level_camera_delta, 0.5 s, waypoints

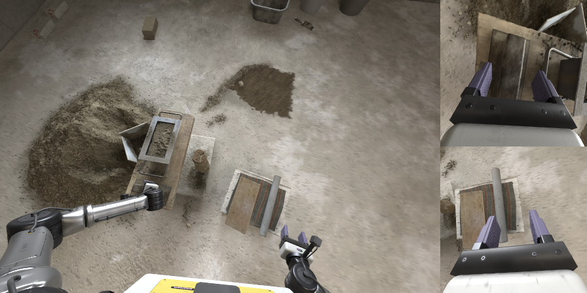R 284 738 -79, 26 69 67, 94 0 -35, 56. L -368 856 97, -57 77 28, 21 -19 96, 76. Base. Head 5 69. Camera 1144, 0 93 36, 100 0 0

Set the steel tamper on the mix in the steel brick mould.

R501500500500500500500 L493533501500500500496 B500500500
